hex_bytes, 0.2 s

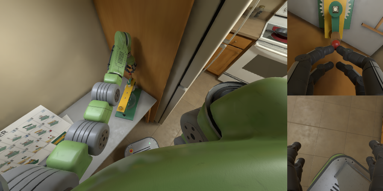R 313 1095 -170, 37 88 -29, -49 -8 -87, 126, tips 18 -74 147, 18 74 147, -18 74 147, -18 -74 147. L -102 545 545, 4 99 14, -98 1 20, 3, tips 18 9 146, 18 -10 146, -18 -10 146, -18 9 146. Base. Head -20 60. Camera 1661, 0 87 50, 100 0 0

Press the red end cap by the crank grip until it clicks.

80080080080080080000080080080080080080080080080080080080080E80684D800800800F7C800800800800800800800800800800800800800800800800800
